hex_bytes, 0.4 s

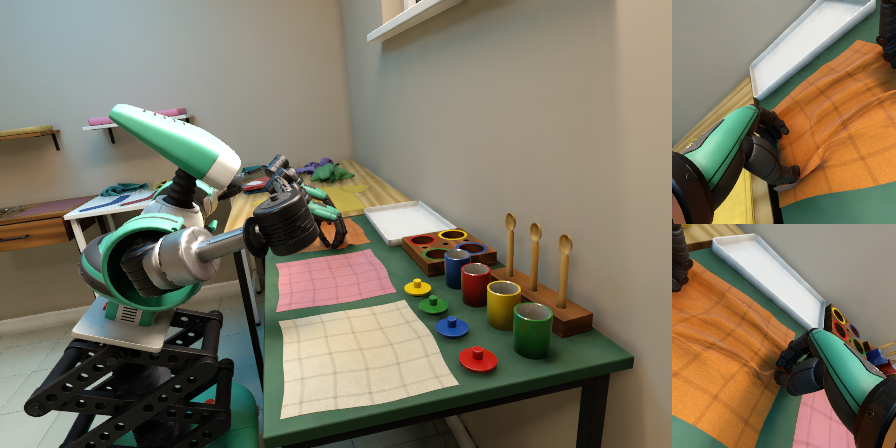R -58 394 1032, 5 100 1, 98 -5 17, 6, tips 15 38 124, 21 58 125, 4 59 125, -12 54 122, -28 56 109. L -96 394 1227, 3 100 0, -99 3 -16, 52, tips 14 -9 124, 21 -75 126, 4 -76 125, -12 -75 122, -28 -78 109. Base. Camera 1189, -4 31 95, 99 11 0

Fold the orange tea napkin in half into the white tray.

800800800800800800EEA8008008008008008008008008008008008008008008008007F9812800800800A2580C72D804800800800800800800800800800800800800800800800
